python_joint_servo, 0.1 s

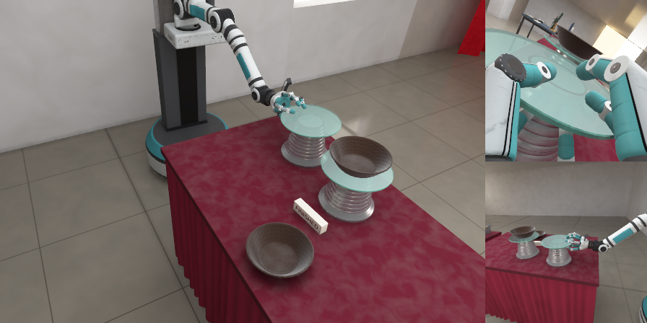R joints -8 78 52 1 -49 112, 989 130 171, 98 13 16, 18 -91 -37, 45, tips 0 -30 147, 29 -9 147, 18 25 147, -18 25 146, -29 -10 147. Torso joints 625. Base. Camera 2031 -693 945, -68 38 -63, 45 89 5
arm.servo_j([-0.142, 1.369, 0.903, 0.016, -0.862, 1.948])
arm.gripper.move(0.045)
arm.move_thumb(0.000, -0.030, 0.147)
arm.move_index(0.029, -0.009, 0.147)
arm.move_middle(0.018, 0.025, 0.147)
arm.move_ring(-0.018, 0.025, 0.146)
arm.move_little(-0.029, -0.010, 0.147)
torso.move(0.625)
base.move(0.000, 0.000, 0.000)

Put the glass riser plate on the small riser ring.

arm.servo_j([-0.142, 1.372, 0.899, 0.017, -0.861, 1.949])
arm.gripper.move(0.044)
arm.move_index(0.028, -0.010, 0.146)
arm.move_middle(0.017, 0.024, 0.146)
arm.move_ring(-0.018, 0.025, 0.147)
arm.move_little(-0.029, -0.009, 0.146)
